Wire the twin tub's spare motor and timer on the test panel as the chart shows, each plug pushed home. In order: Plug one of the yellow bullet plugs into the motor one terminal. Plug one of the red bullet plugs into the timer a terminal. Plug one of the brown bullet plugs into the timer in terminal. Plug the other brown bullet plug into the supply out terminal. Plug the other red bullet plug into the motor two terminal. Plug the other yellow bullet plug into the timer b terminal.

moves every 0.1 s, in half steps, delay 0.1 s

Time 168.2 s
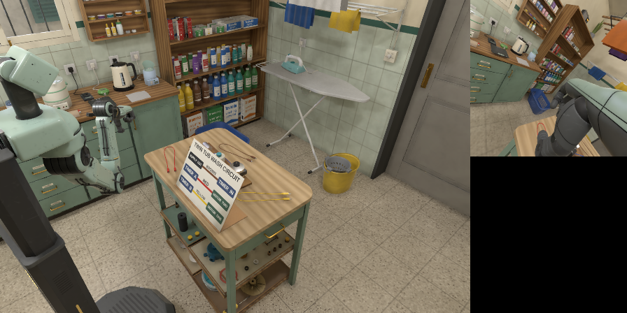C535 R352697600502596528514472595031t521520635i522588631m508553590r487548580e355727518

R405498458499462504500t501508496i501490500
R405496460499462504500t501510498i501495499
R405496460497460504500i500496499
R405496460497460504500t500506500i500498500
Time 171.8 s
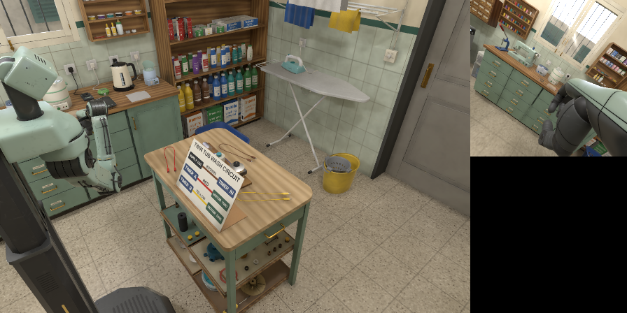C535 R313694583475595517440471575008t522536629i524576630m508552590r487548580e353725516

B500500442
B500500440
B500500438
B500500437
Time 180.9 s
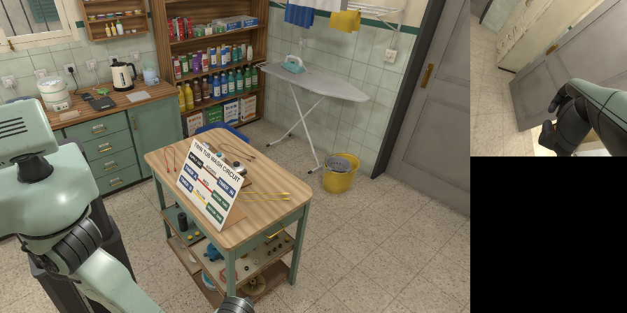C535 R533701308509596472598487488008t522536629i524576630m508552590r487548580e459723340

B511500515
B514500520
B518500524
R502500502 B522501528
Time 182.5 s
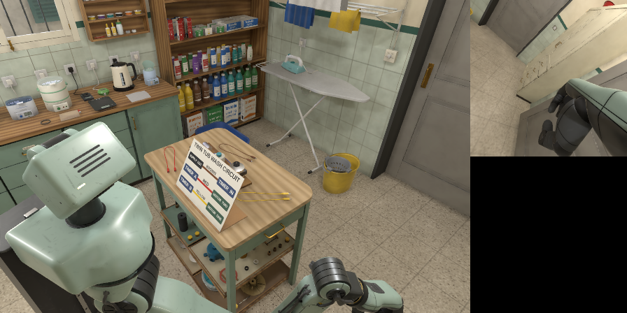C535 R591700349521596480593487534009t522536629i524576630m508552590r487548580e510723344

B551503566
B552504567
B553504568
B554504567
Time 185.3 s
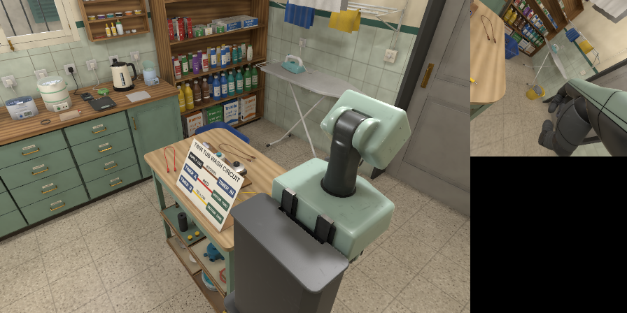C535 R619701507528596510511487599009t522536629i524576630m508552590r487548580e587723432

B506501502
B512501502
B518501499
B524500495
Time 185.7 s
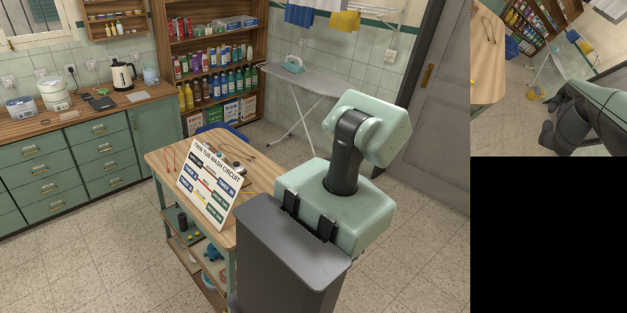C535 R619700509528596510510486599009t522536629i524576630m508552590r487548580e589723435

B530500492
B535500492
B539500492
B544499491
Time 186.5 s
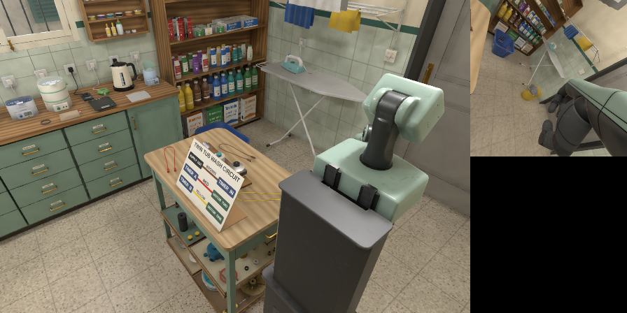C535 R647701530528596510510487599009t522536629i524576630m508552590r487548580e616723455

B560498495
B562498498
B563499500
B564499500
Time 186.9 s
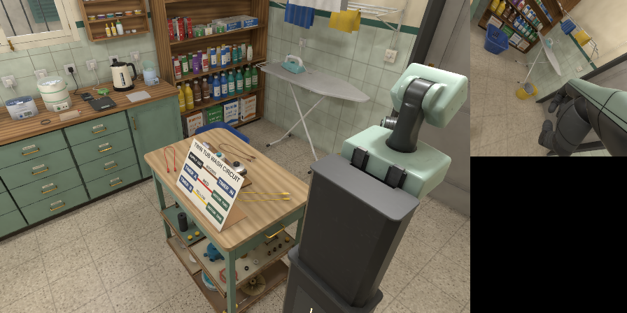C535 R670701545528596510511487598009t522536629i524576630m508552590r487548580e638723471

B564499499
B563499500
B562499501
B561499501
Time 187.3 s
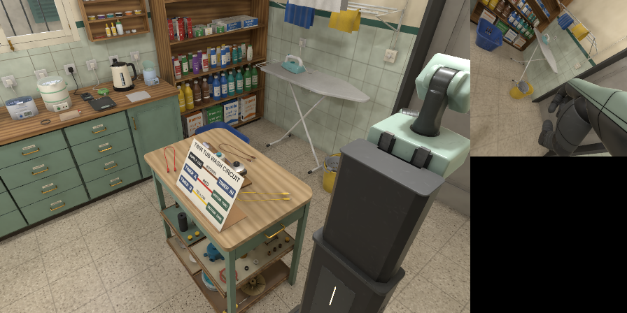C535 R694701562528596510512487598009t522536629i524576630m508552590r487548580e662723487

B559499501
B556499502
B553499502
B549499502
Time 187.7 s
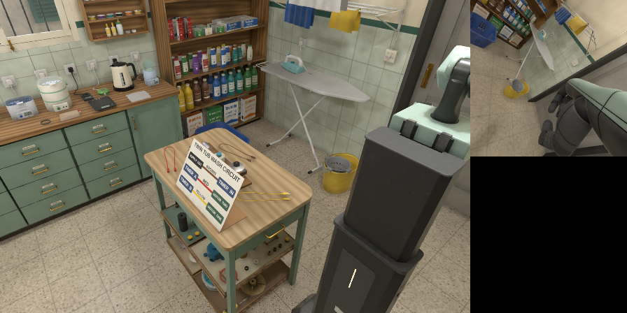C535 R716701577528596510512487598009t522536629i524576630m508552590r487548580e683723503

B545499502
B541500502
B537500502
B531499500
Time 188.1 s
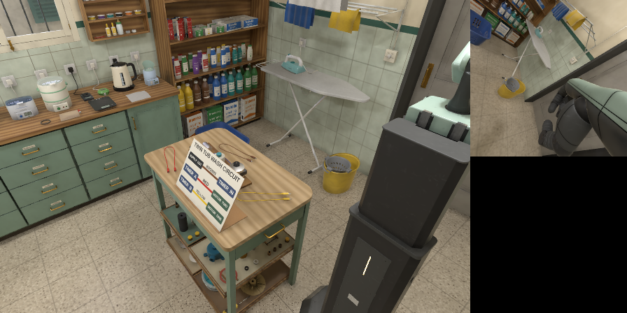C535 R732701589528596510512487598009t522536629i524576630m508552590r487548580e700723515

B526499499
B520500501
B514500502
B509500500
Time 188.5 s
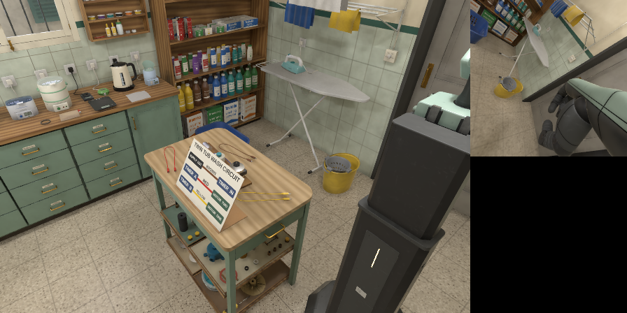C535 R742701596527596510512487598009t522536629i524576630m508552590r487548580e710723522

hold
B502500501
B505500505
B510500511
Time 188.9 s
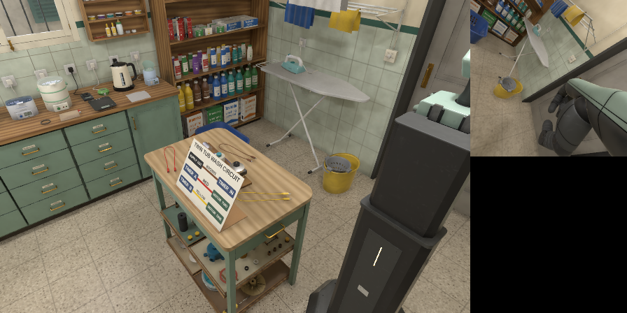C535 R743701598528596510511487598009t522536629i524576630m508552590r487548580e711723524

B514500517
B517500522
R500500502 B520500527
B524500532
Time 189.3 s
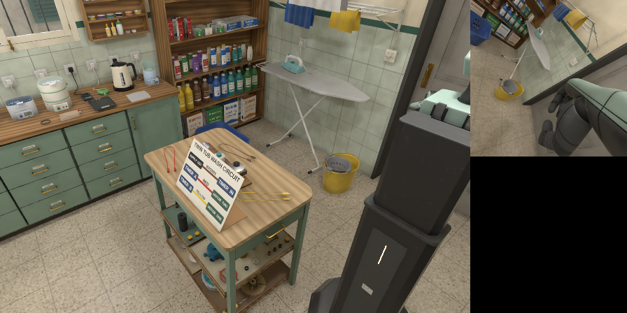C535 R741701605527596511507487599009t522536629i524576630m508552590r487548580e713723529

B528501537
B531501542
R499502504 B534501544
B537501548
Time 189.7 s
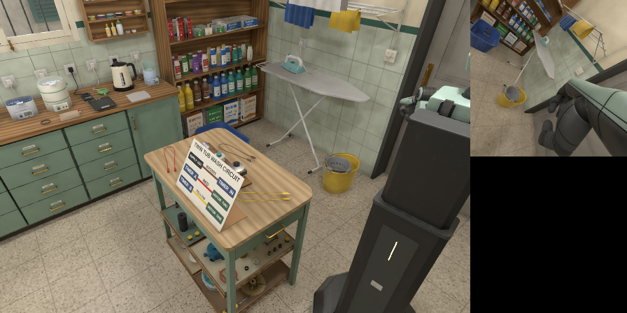C535 R734701619526596514496487599009t522536629i524576630m508552590r487548580e714723541

B540502553
B543502556
B545503558
B547503561
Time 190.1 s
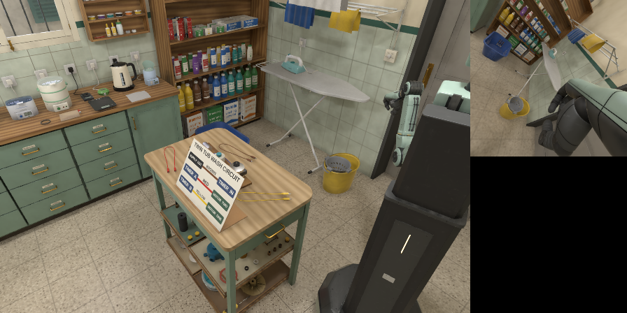C535 R721700639524596518481487597009t522536629i524576630m508552590r487548580e713723558

B549503562
B551503564
B552504566
B553504567
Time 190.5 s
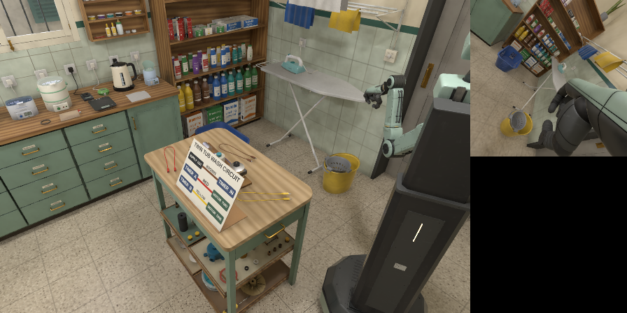C535 R700701660520596522463487592009t522536629i524576630m508552590r487548580e708723579

B554504567
R498500500 B555504567
B556504568
B556504568
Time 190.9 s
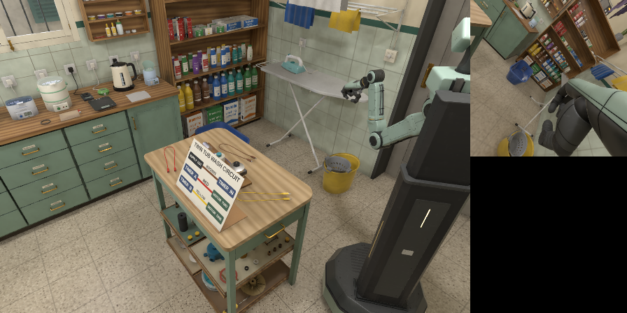C535 R673701678515596525444487582009t522536629i524576630m508552590r487548580e698723601

B555504568
B555504567
B555504566
B554504565
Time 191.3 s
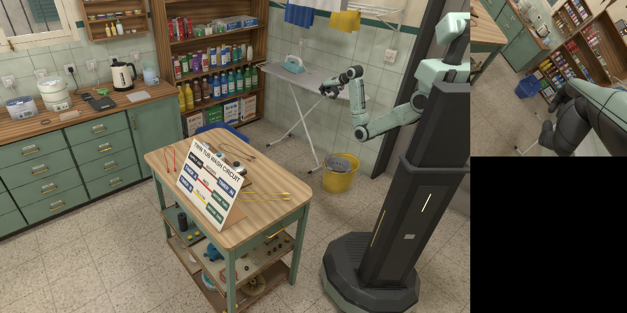C535 R642701691509596528428487568009t522536629i524576630m508552590r487548580e683723621

B552504563
B551504562
B549504560
B547503557
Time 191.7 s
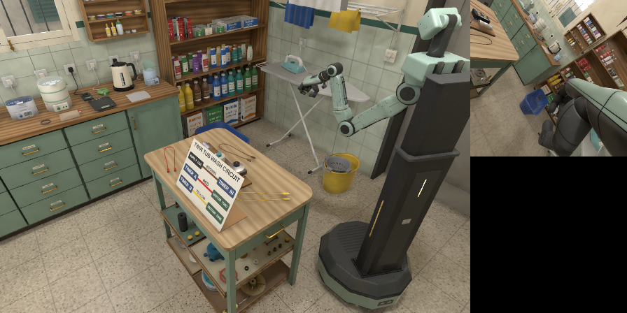C535 R612701696503596529415487552009t522536629i524576630m508552590r487548580e666723636

B545503553
B543503552
B541503550
R500500500 B538503545
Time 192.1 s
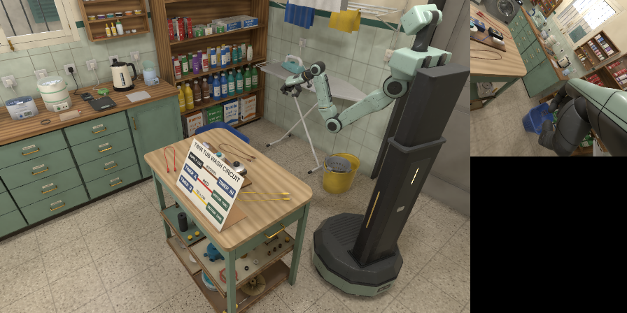C535 R584701696498596529408487536009t522536629i524576630m508552590r487548580e648723646

B535502541
B531502536
B528502532
R502498498 B525502527
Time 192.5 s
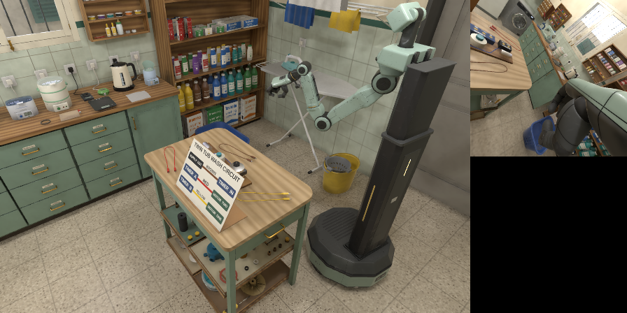C535 R563701692494596529403487522009t522536629i524576630m508552590r487548580e634723652

B521501522
B518501518
R504498501 B515501515
B511501511
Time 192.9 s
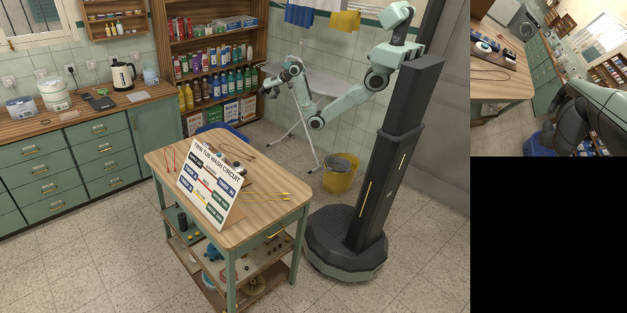C535 R550701689491596528402487514009t522536629i524576630m508552590r487548580e624723655

B507501507
B503501504
hold
hold
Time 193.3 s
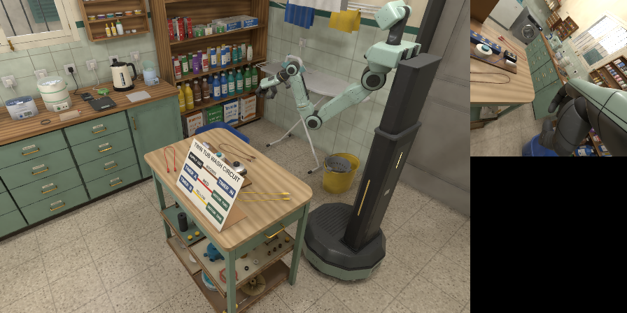C535 R547701689491596528402487512009t522536629i524576630m508552590r487548580e621723656

R500500500
hold
hold
hold
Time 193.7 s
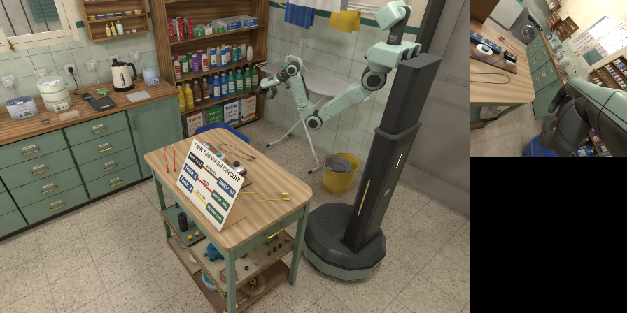C535 R547701688490596528402487512009t522536629i524576630m508552590r487548580e621723656

hold
hold
hold
B501500500
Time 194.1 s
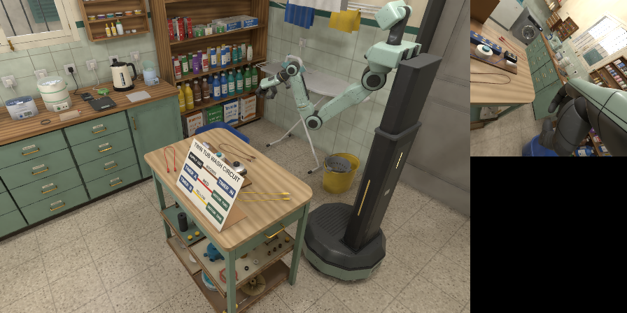C535 R547701688490596528402487512009t522536629i524576630m508552590r487548580e621723656

B503500500
B508500499
B514500498
B519500495
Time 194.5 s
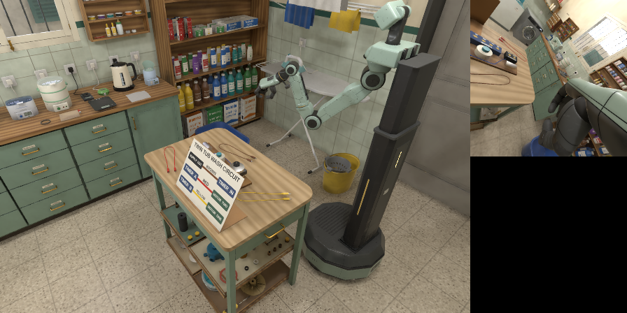C535 R545700688490596528402486511009t522536629i524576630m508552590r487548580e620723657

B524500493
B529499492
B533499491
B538499493
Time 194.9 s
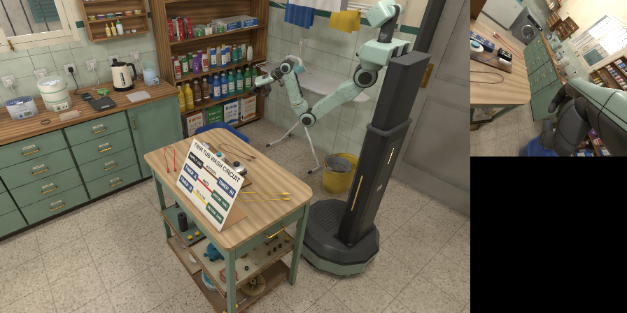C535 R538701698490596528402487511009t522536629i524576630m508552590r487548580e614723665

B542499494
B546499494
B550498494
B553498494
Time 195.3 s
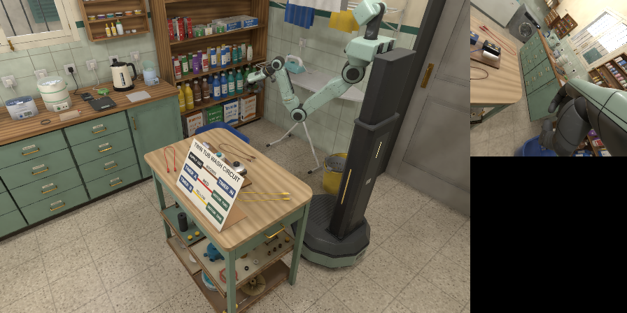C535 R527701714490596528402487512009t522536629i524576630m508552590r487548580e603723680

B555498497
B558499499
B560499500
B562499499
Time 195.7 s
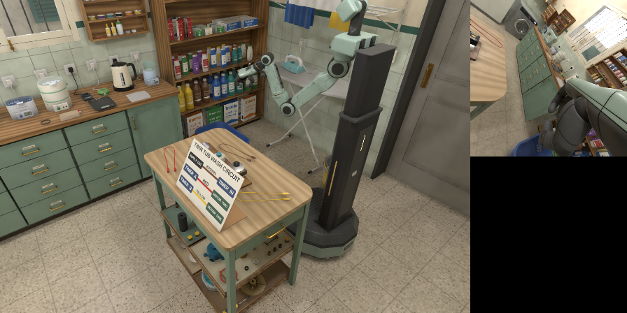C535 R513701736490596528402487513009t522536629i524576630m508552590r487548580e589723701

B564499499
B564499500
B564499501
B564499501
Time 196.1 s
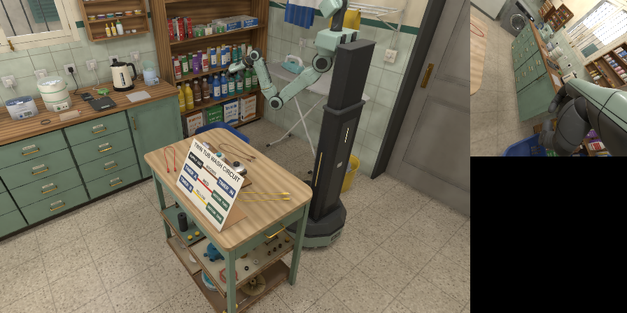C535 R497701761491596528402487513009t522536629i524576630m508552590r487548580e573723725

B564499501
B563499501
B562499501
B561499501
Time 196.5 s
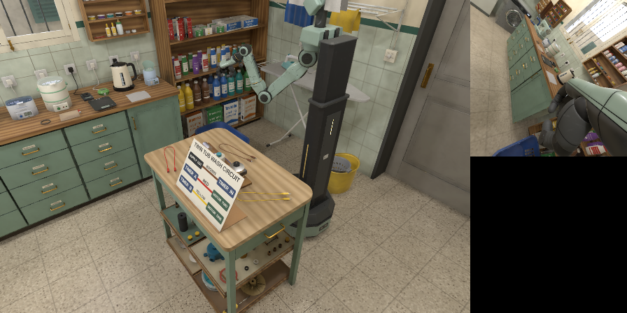C535 R481701785491596528402487514009t522536629i524576630m508552590r487548580e557723748

B558500501
B556500501
B553500499
B549499499
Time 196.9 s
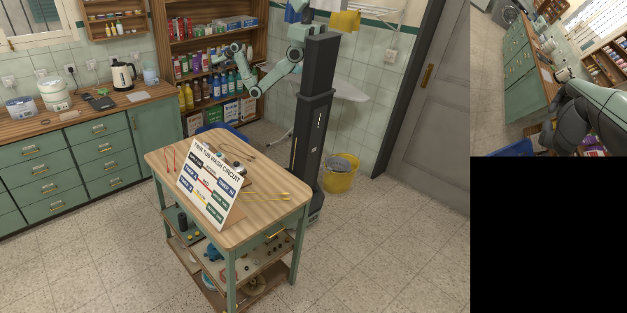C535 R466701806491596528402487514009t522536629i524576630m508552590r487548580e541723770

B545500499
B542500501
B538500500
B534500499
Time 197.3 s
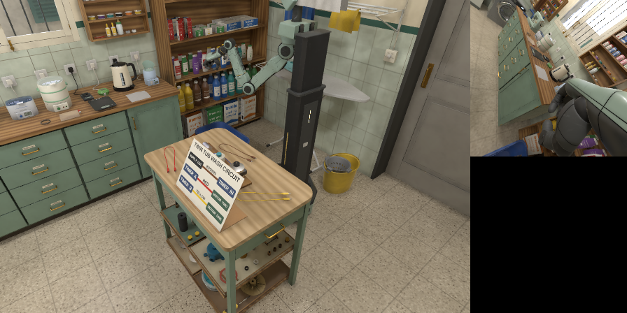C535 R455701823491596528402487514009t522536629i524576630m508552590r487548580e530723787

B529500499
B524500500
B519500500
B514500499
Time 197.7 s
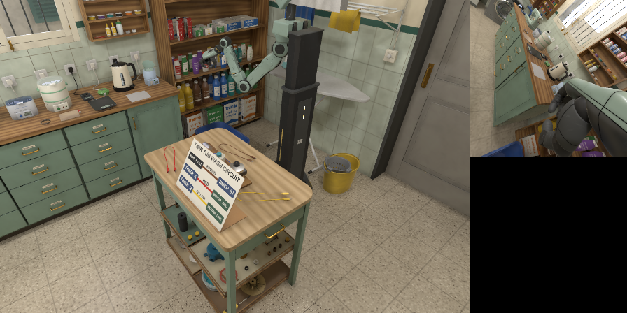C535 R448701833491596528402487514009t522536629i524576630m508552590r487548580e522723798

B509500499
hold
B501500501
B500500505
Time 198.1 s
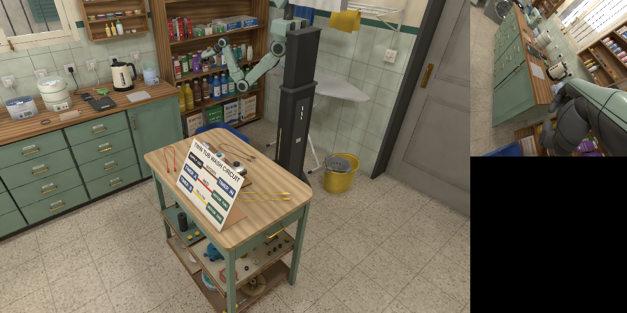C535 R446701836491596528402487514009t522536629i524576630m508552590r487548580e520723802

B501500510
B502500515
B502500520
B502500526
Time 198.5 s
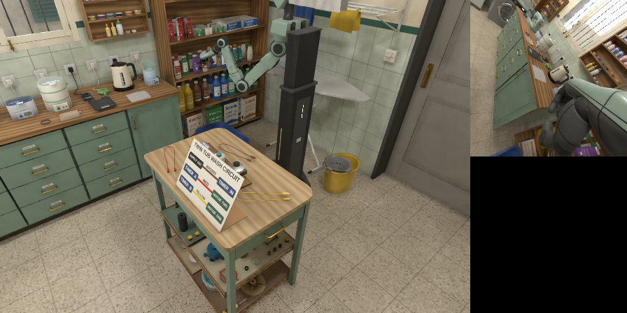C535 R443701831490596528401487510009t522536629i524576630m508552590r487548580e518723800

B503500530
R500500498 B504500534
R498500498 B504500538
B505500542
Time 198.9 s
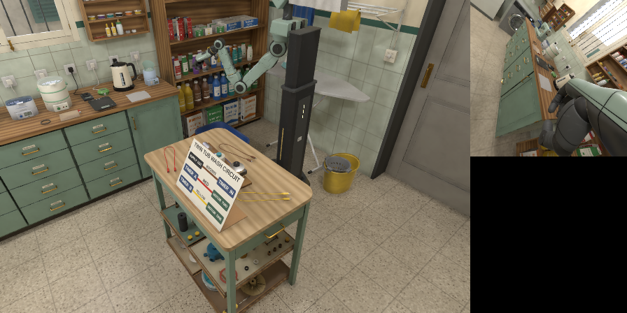C535 R435701817487596526401487500009t522536629i524576630m508552590r487548580e514723794

B505500546
B505500550
B506500553
B506500556
